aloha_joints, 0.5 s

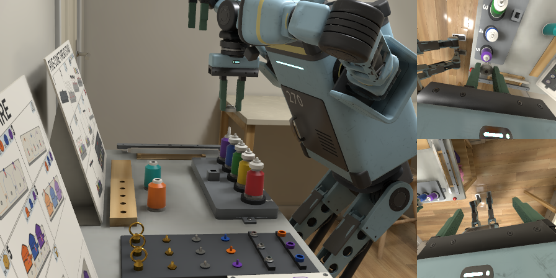R joints 160 35 -90 100 -52 105 -109, 406 -148 336, 0 0 -100, 0 -100 0, 110. L joints 145 47 -99 121 -69 90 -24, 409 189 164, -1 0 -100, 99 -12 -1, 27. Torso joints 383. Base. Camera 821 1285 383, -30 -92 -25, -95 30 7
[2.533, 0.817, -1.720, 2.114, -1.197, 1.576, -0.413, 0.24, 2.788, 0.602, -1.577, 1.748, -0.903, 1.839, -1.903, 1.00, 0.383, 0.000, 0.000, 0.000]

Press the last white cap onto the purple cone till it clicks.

[2.470, 0.835, -1.781, 2.171, -1.299, 1.491, -0.388, 0.14, 2.788, 0.602, -1.577, 1.747, -0.903, 1.839, -1.903, 1.00, 0.383, 0.000, 0.000, 0.000]
